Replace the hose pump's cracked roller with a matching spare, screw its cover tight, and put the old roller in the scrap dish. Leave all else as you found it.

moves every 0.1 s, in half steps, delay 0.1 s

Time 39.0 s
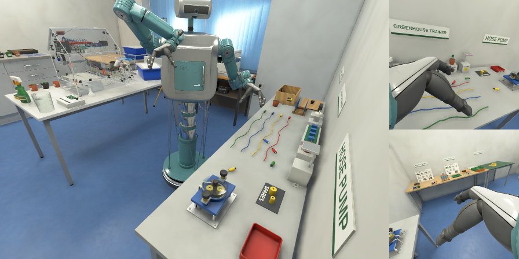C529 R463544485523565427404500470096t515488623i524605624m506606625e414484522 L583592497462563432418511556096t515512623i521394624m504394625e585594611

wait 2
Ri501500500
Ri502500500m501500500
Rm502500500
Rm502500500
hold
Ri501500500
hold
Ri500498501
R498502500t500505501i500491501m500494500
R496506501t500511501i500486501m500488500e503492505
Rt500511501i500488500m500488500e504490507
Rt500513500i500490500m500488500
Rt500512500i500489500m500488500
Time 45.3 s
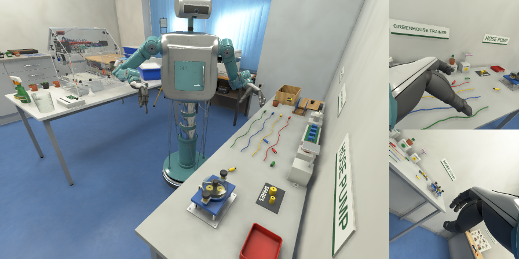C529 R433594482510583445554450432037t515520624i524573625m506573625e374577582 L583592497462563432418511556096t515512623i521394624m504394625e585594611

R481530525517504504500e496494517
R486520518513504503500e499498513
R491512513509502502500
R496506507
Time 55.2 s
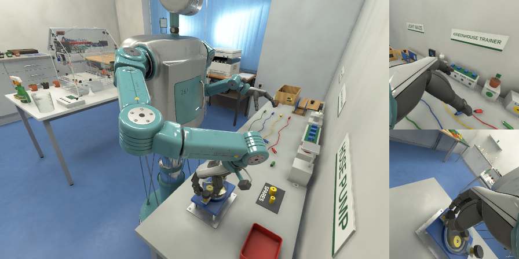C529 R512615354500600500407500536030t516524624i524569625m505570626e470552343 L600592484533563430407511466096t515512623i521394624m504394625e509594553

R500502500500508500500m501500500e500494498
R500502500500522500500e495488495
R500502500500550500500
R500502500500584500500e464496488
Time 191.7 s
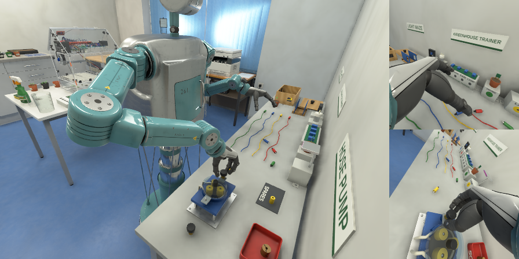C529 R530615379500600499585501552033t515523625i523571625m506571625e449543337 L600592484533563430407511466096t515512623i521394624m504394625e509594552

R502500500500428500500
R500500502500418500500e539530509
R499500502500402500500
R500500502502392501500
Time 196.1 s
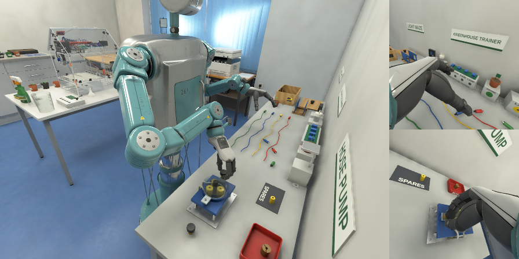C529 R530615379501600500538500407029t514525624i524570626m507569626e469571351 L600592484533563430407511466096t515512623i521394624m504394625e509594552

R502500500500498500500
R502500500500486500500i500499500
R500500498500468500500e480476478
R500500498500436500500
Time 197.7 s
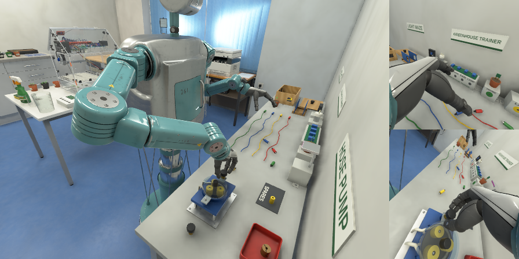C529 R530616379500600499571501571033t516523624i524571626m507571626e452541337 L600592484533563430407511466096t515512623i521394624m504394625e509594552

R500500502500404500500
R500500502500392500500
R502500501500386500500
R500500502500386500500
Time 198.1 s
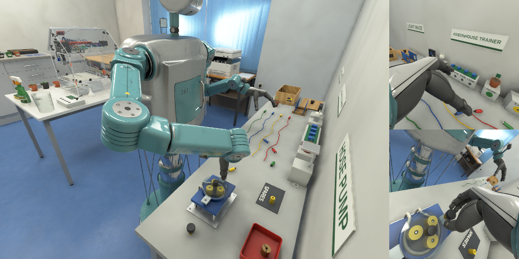C529 R530615379501600500509500600033t515523624i524571626m507571626e463547339 L600592484533563430407511466096t515512623i521394624m504394625e509594552

R500500502498386500500e598498540
R500500500498386500500t500505500i500494500m500494500
R502500500498386500500
R500500500496400501500t500505500i500494500m500494500e565488540
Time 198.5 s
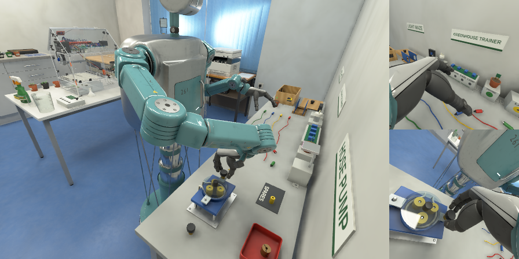C529 R530615379501600501433500575028t515525624i524568626m507569626e482548347 L600592484533563430407511466096t515512623i521394624m504394625e509594552

R500500498496428501500t500505500i500494500m500494500
R500500498498458500500t500499500i500499500m500494500
R500502498498482500500t500502499i500497499m500498499
R501500498498502499500t501509498i499495498m500497498
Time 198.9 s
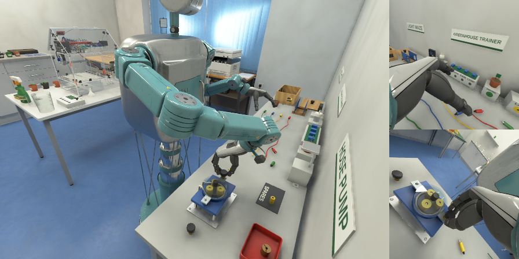C529 R530615379500600501407500538022t515526625i524564626m507563626e492547353 L600592484533563430407511466096t515512623i521394624m504394625e509594552

R501500498500520498500t501516496i499492498m499495497
R501500498500548500500t501517496i498491498m499493497
R500500498500580500500m499491496e458506471
R500502498500604500500i498490497
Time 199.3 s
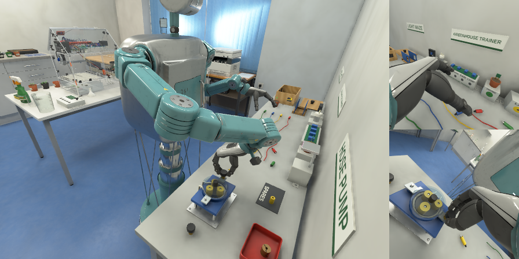C529 R530615379500600500418500558019t514529624i524564626m506564626e490548351 L600592484533563430407511466096t515512623i521394624m504394625e509594552

R500502498500612500500
R500502498500614500500m500492497e409500456
R500502498500614498500
R500502498501614498500
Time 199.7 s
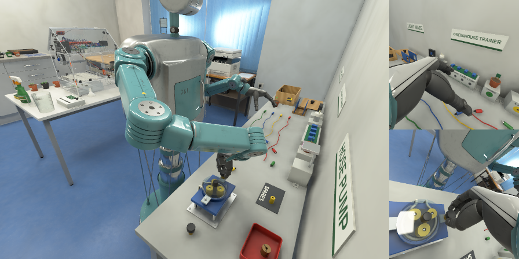C529 R530615379500600499484501599019t514529624i524563626m506563625e474549343 L600592484533563430406511466096t515512623i521394624m504394625e509594553

R499502496501614498500e405486474
R499502496502608500500
R499502496500594500500
R498502499500582498500
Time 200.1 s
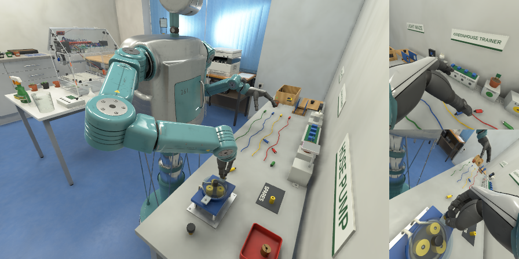C529 R530615379499600500559501581019t514529624i524564626m506564625e456546338 L600592484533563429406511466096t515512623i521394624m504394625e509594553

R498502499500578498500
R498502499502576500500
R498502499500576500500
R496502501500582500500
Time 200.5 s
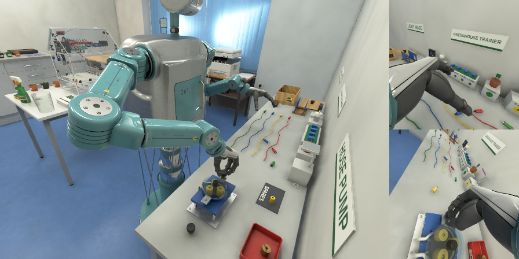C529 R530615379499600500593500538019t514529624i524564626m506564625e448545337 L600592484533563430406511466096t515512623i521394624m504394625e509594553

R498502500498592500500t503515496
R498502500500602498500
R498502500500610498500
R498502500500612498500
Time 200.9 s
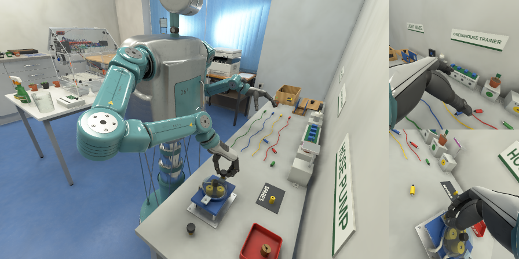C529 R530615379500600501596500472019t514529624i524564626m506564625e448554339 L600592484533563430407511466096t515512623i521394624m504394625e509594552

R498502500498614500500
R498502500498604500500t502509497i499494498m500495498e585560551
R498502500498576500500t500502500i500499500m500499500
R498500500498546500500t500499500i500501500m500501500
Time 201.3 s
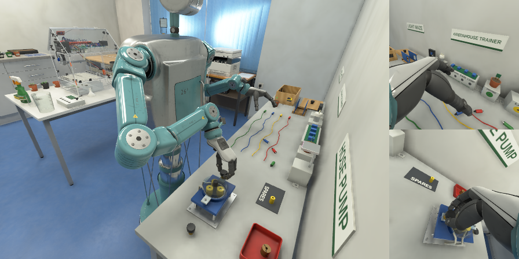C529 R530616379501600501550500414020t515529624i524564626m506564625e464568348 L600592484533563430407511466096t515512623i521394624m504394625e509594552

Rt500499500i500502500m500502500
R498502500499506502500t500499500i500502500m500502500
Rt500498500i500502500m500503500
R500500502500500500500t500494500i499507500m500506500
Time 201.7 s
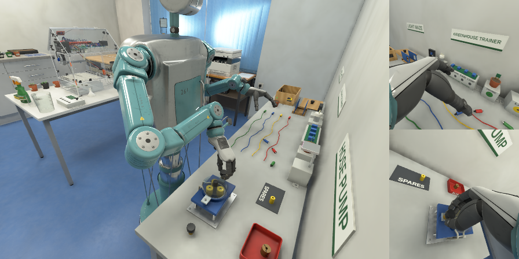C529 R530616379500600500538500407024t514527625i524566626m506566626e468571351 L600592484533563430407511466096t515512623i521394624m504394625e509594552

Rt500496500i499506499m500506500
R500500500t501497500i500503500m500506500
R500500500500498500500m500502500
R500500500500486500500i500499500m500499500
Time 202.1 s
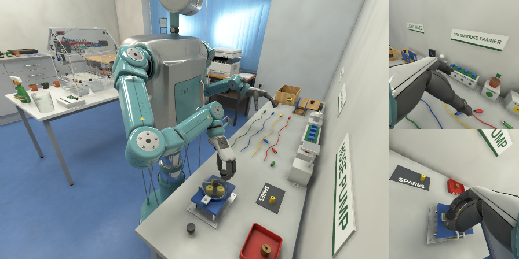C529 R530616379500600500538500408034t515523625i524572626m506572625e468571351 L600592484533563430407511466096t515512623i521394624m504394625e509594552

R502500500500468500500
R501500498500436500500
R500500498500406500500e426442450
R498500499500390500500
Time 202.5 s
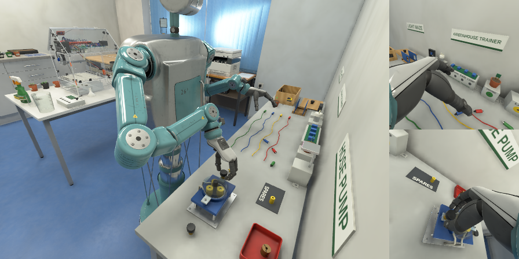C529 R530616379500600500566500425033t515522625i524571626m506571625e463568348 L600592484533563430406511466096t515512623i521394624m504394625e509594552

R498498500500388500500
R500500500502388500500
R500500500502390500500e463430476
R501498498502402500500
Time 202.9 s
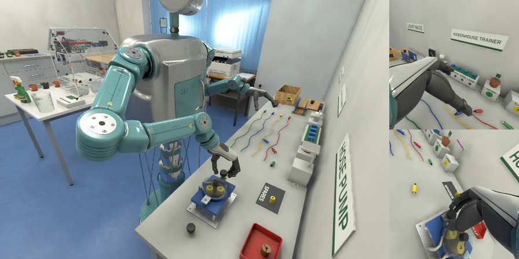C529 R530616379499600499600501495033t515522625i524571626m506571625e448555340 L600592484533563430406511466096t515512623i521394624m504394625e509594553

R503496497502418500500
R503498495502426500500
R502498493500426500500t495500500
R504500493500426498500t492499500
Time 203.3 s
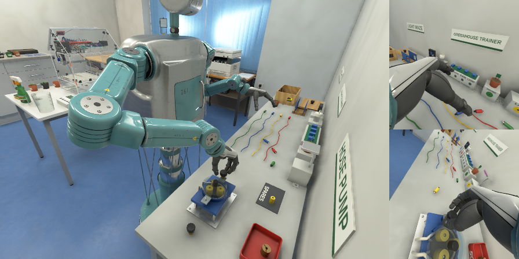C529 R530616379499600499585501552032t519523625i524571626m506571625e448544337 L600592484533563430407511466096t515512623i521394624m504394625e509594553

R504500499500426500500
R502500501500416500500
R502500501500402500500
R502500501502390500500t501500500
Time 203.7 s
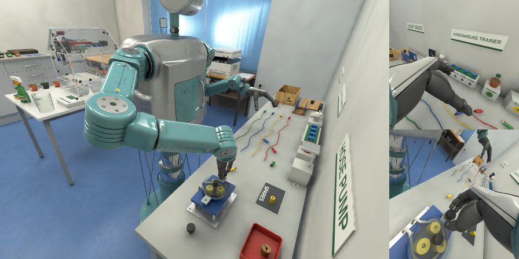C529 R530616379500600499543501590032t513523624i524571626m506571625e456544337 L600592484533563430407511466096t515512623i521394624m504394625e509594552

R500500502500386500500
R500500502500386500500e599502535
R502500500498386500500t501501500i500499500m500499500
R502500500498386500500t501505500i500494500m500495500
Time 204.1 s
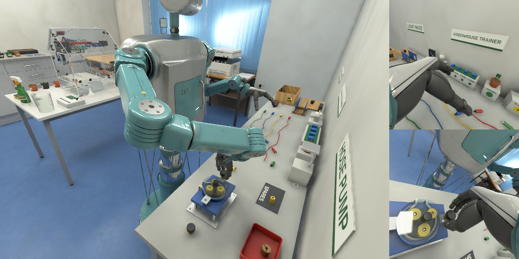C529 R530615379501600501465500594032t514523624i524571626m506571625e474548343 L600592484533563430407511466096t515512623i521394624m504394625e509594552

R500502500498386500500e579492547
R500500500498404500500t500505500i500494500m500495500
R500500500498434500500t500505500i500494500m500495500
R500500500498464500500t500499500i500499500m500495500
